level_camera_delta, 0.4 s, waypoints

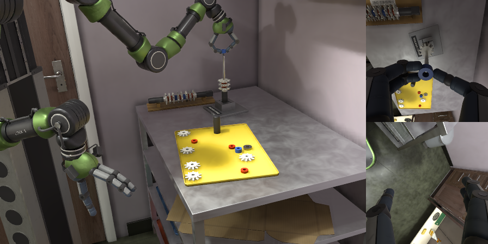R -227 531 772, 54 82 -18, 78 -57 -25, 126, tips 0 -75 146, 12 74 147, -12 74 147. L 153 363 1595, 0 100 0, 100 0 3, 17, tips 0 17 128, 12 -17 130, -12 -17 130. Base. Camera 1435, -3 39 92, 100 7 0

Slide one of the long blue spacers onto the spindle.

R500500500i500500500m500500500 L500564498465500499485t500497499i500504499m500503499 B500500500
